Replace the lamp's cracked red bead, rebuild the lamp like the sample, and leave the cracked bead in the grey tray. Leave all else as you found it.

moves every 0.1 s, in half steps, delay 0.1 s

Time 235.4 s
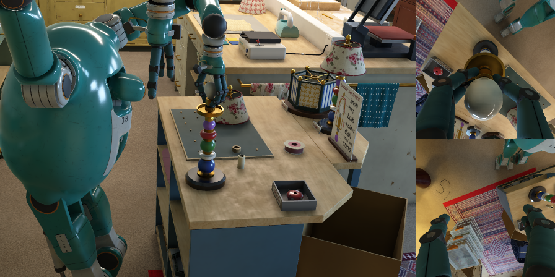C525 R479600542500600500512500599127t500425646i512574647m488574647e406548526 L511649645500600499430501571022t500519645i512481646m488481646e496582719

hold
hold
L499502502502498501500t500488496i500510497m500511496
L499502502502496501500t500496499i500504499m500504499
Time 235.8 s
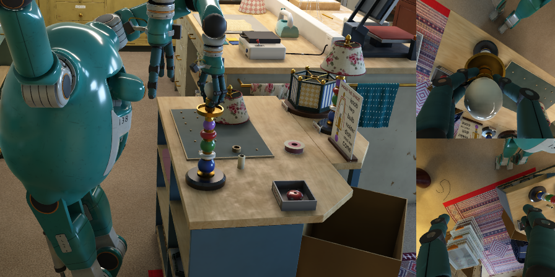C525 R479600543500600500512500599127t500425646i512574647m488574647e406548526 L511649645500600499440501580022t500519645i512481646m488481646e496583719

L501500503500490500500t500501500i500499500m500499500
L501500503500480500500t500502500i500498500m500498500e496490498
L499502502500458500500t500503500i500497500m500497500
L500500500500432500500t500503500i500497500m500497500
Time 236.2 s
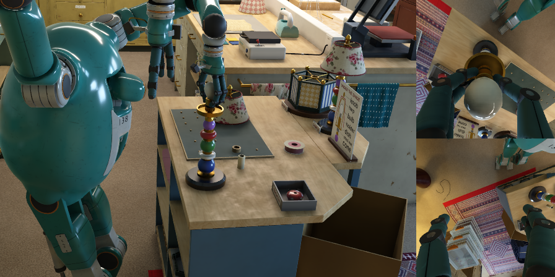C525 R479600543499600500512500599127t500425646i512574647m488574647e406548526 L511649645500600500434500575026t500521645i512479646m488478646e496583719

L501500498500408500500m500498500
L501500498500392500500e494480493
L501500498500384500500t500502500
L499498497500382500500
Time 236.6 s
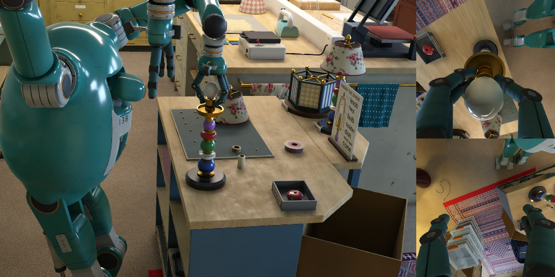C525 R479600543499600500512500599127t500425646i512574647m488574647e406548526 L511649645500600500402500521031t500524645i512476646m488476646e495580718

L499500497500382500500i500499500e493478492
L502500496498382499500m500499500
L502500496498382499500
L500502500500380500500e493478492
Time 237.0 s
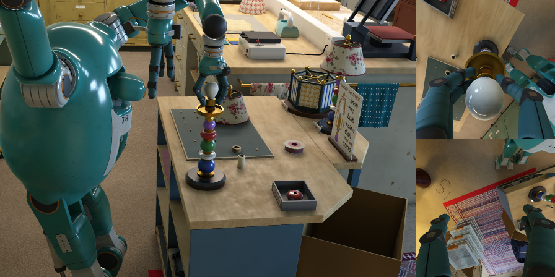C525 R479599543500600500512500599127t500425646i512574647m488574647e406548526 L511648645500600500422500438033t500526645i512475646m488476646e494575716

L500500500500382500500
L501498498500382500500e489474491
L500498500500382500500
L502498501498382499500
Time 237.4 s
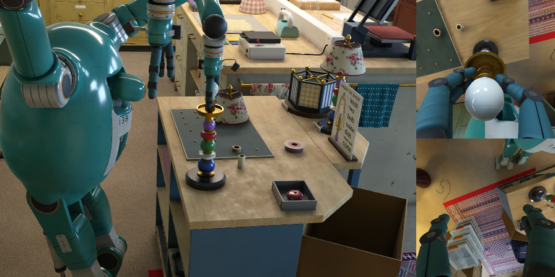C525 R479600543499600500512500599127t500425646i512574647m488574647e406548526 L511649644500600500499500400034t500526645i512475646m488475646e492571714

L500502500497382501500e489476491
L500500500499382502500
L500500500500382500500
L502500501500382500500e487474485
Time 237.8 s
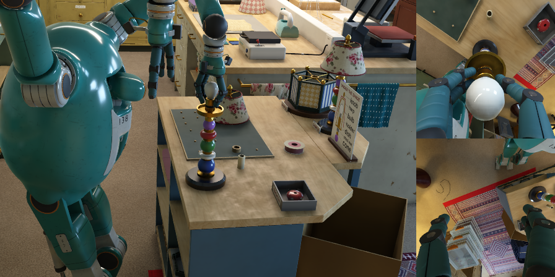C525 R479600543499600500512500599127t500425646i512574647m488574647e406548526 L512649645500600499576500435034t500526645i512475646m488475646e490565712

L499500502500382500500
L500498500500382500500
L500500500499382502500e483470479
L499500502499382502500
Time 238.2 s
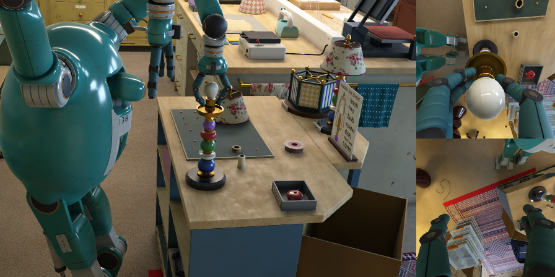C525 R479600543500600500512500599127t500425646i512574647m488574647e406548526 L512649645500600500598500518034t500526645i512475646m488475646e487560709

L499500502500382500500
L498500499500384500500t500496500i500504500m500504500
L500500500500404500500t500495500i500505500
L500500500500428500500t500495500m500505500
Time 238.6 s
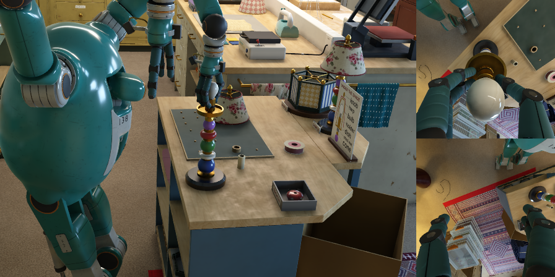C525 R479600543500600500512500599127t500425646i512574647m488574647e406548526 L511649645500600500549500587033t500525645i512476646m488476646e483553704

L500500500500460500500t500501500i500505500m500505500
Li500505500m500504500
L498500499500506500500i500501500m500501500
L500500500500518500500t500491498i500504499m500504499
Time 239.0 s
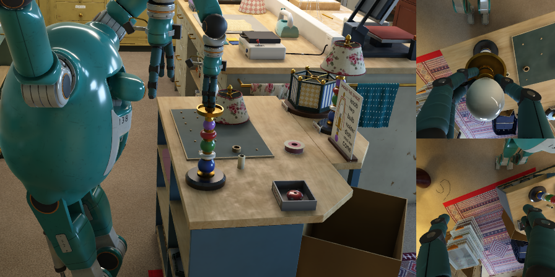C525 R479600543499600500512500599127t500425646i512574647m488574647e406548526 L512649645501600500517500599026t500524646i512481647m488480647e481551701

L499500502500536500500t500484495i500509497m500509497
L500500500500556500500t500480493i500513495m500513495
L501500498500584500500i500513495m500513495
L501500498500606500500t500481493i500514495m500514495e518526519
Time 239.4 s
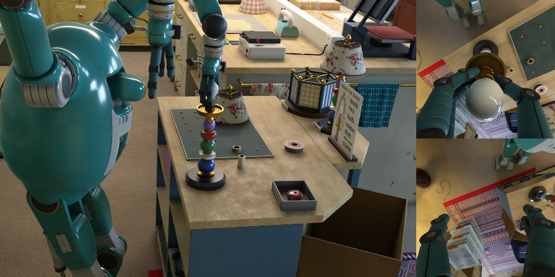C525 R479600543500600500512500599127t500425646i512574647m488574647e406548526 L512649645500600500549500587022t500521645i512482646m488482646e484555705

L501498498500614500500i500513495
L501498498500616500500
L501500498501618498500
L499500497501618498500e513524515
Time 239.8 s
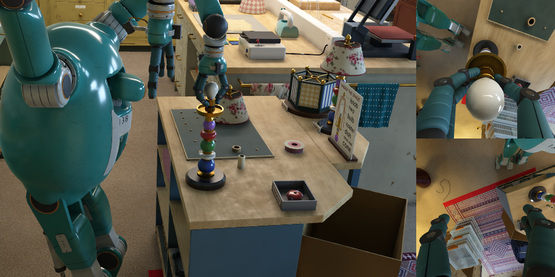C525 R479600543500600500512500599127t500425646i512574647m488574647e406548526 L512649645500600500595500531022t500521645i512483646m488482646e486559709

L499500497500618500500
L499500497500618500500
L499500497500616500500e512524512
L499500497500616500500
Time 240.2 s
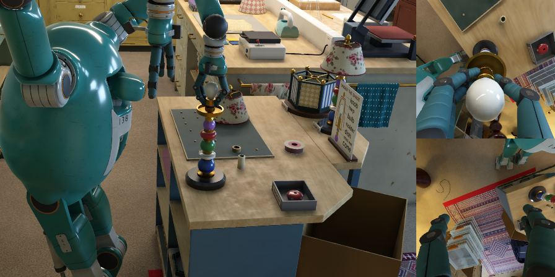C525 R479600543500600500512500599127t500425646i512574647m488574647e406548526 L512649645500600500585500447022t500521645i512482646m488482646e489565712

L499500497500618500500
L498500499500618500500e509520509
L496500498500618500500
L496500498500618500500
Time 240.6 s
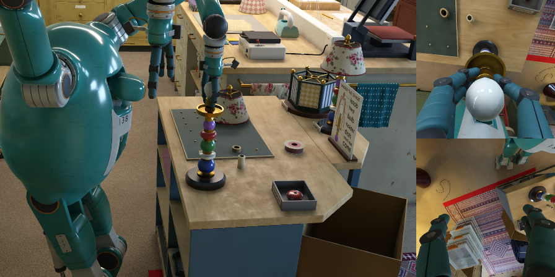C525 R479599543500600500512500599127t500425646i512574647m488574647e406548526 L512649644500600500513500401022t500520645i512482646m488482646e492570714

L497500501500616500500
L497500501500616500500e506518507
L497500501501618498500
L497500501501618498500
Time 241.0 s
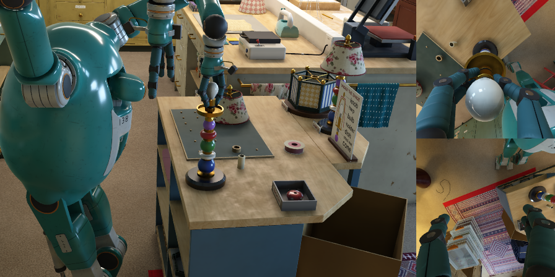C525 R479600543499600500512500599127t500425646i512574647m488574647e406548526 L511649644500600500433500426022t500520645i512482646m488482646e494575716

L499500502500618500500e506518505
L499500502502618501500
L499500502502616501500
L499500502500616500500e504518506
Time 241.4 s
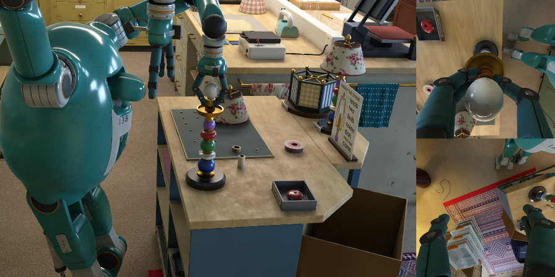C525 R479600543499600500512500599127t500425646i512574647m488574647e406548526 L511649645500600500400500505022t500520645i512482646m488481646e495579717

L501500503500618500500
L501500503500614500500
L502500501500588500500
L502500501500558500500e502504501
